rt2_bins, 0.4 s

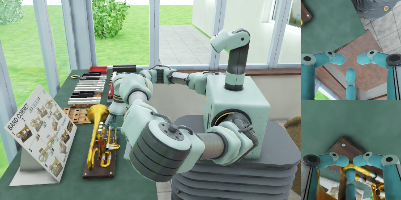R 520 -183 57, 15 20 -97, -40 91 13, 13, tips 0 -13 132, 12 7 132, -14 8 132. L 339 219 217, 0 0 -100, -98 -17 0, 26, tips 0 21 133, 18 -10 133, -18 -10 133. Base. Camera 224 880 735, 10 -90 -43, -99 -11 0

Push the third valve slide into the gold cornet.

0 128 130 128 128 128 128 255 128 128 128 128 128 128 128 128 128 128 128 128 128 128 128 210 128 128 128 128 128 128 128 128 128 128 128 128
